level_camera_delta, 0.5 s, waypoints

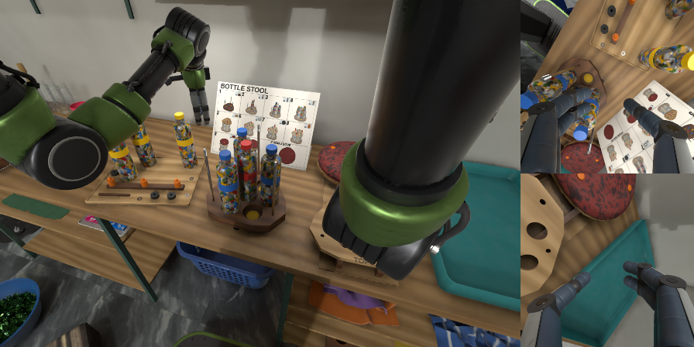R 430 387 475, 42 80 44, 55 -60 58, 45, tips 0 -32 146, 12 30 147, -12 30 147. L -175 320 653, 1 100 -1, -31 2 95, 45, tips 0 32 145, 12 -31 146, -12 -31 147. Base. Camera 604, 0 64 77, 100 0 0

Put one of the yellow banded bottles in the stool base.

R500500500500500500501t500500500i500500500m500500500 L286501525501450501501t500500500i500500500m500500500 B500500500
